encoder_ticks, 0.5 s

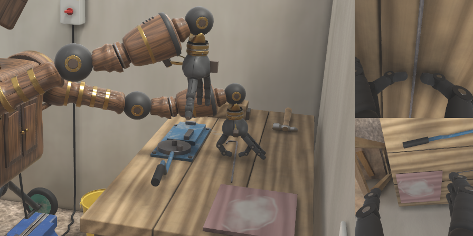R joints 112 -22 4 9 -114 -66, 666 23 309, 0 0 -100, 0 100 0, 126, tips 0 -75 145, 23 74 147, 0 74 147, -23 74 147. L joints 71 20 32 7 -99 -12, 741 462 11, 8 1 -100, -99 -9 -8, 21, tips 0 20 129, 23 -100 131, 0 -19 131, -23 -100 131. Torso joints 615. Camera 945 -1423 728, -21 93 -30, 97 23 4
3319,1801,2098,2146,746,1296,126,0,-75,145,23,74,147,0,74,147,-23,74,147,2851,2271,2411,2132,923,1915,21,0,20,129,23,-100,131,0,-19,131,-23,-100,131,615

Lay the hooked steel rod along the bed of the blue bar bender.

3290,1800,2151,2137,719,1300,126,0,-75,145,23,74,147,0,74,147,-23,74,147,2846,2270,2394,2134,943,1914,21,0,21,129,23,-103,128,0,-19,131,-23,-103,128,615
